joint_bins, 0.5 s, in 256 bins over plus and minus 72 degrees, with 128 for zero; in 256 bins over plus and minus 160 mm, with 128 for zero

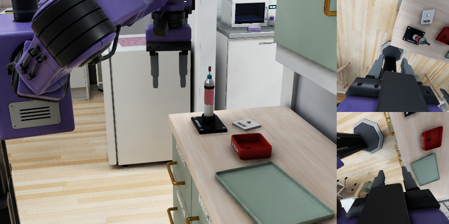R joints 164 65 45 130 -16 -115 18, 340 -242 202, 0 0 -100, 96 -27 0, 50. L joints 143 17 59 91 -9 -101 88, 456 42 239, 0 1 -100, 0 -100 -1, 50. Torso joints 777. Base. Camera 90 -1077 467, 26 89 -36, 96 -29 -2

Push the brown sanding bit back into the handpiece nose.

done
